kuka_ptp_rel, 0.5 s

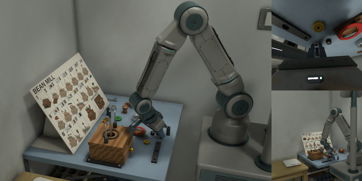R joints -22 26 -1 132 -20 50 -15, 334 44 21, -30 -40 -87, 80 -61 0, 15. Torso joints 432. Camera 169 1090 767, 23 -86 -46, -97 -26 1

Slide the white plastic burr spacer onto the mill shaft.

PTP_REL {A1 0.62, A2 -3.19, A3 0.66, A4 -4.71, A5 4.19, A6 8.23, A7 -0.26}
GRIP(0.1)
